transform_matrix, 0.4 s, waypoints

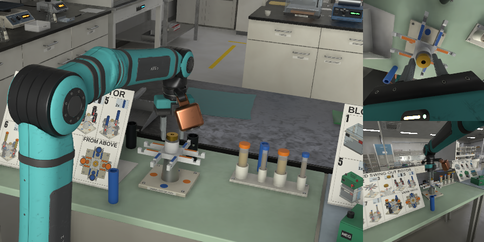R 586 -272 957, 0 0 -100, 20 -98 0, 43. Camera -808 -219 1570, 92 -5 -38, -3 -100 6
matrix: 0.979 0.202 0.003 0.586 0.202 -0.979 -0.002 -0.272 0.002 0.003 -1.000 0.957; gripper: 0.043

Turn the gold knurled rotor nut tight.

matrix: 0.370 0.929 0.000 0.585 0.929 -0.370 0.003 -0.272 0.003 -0.002 -1.000 0.957
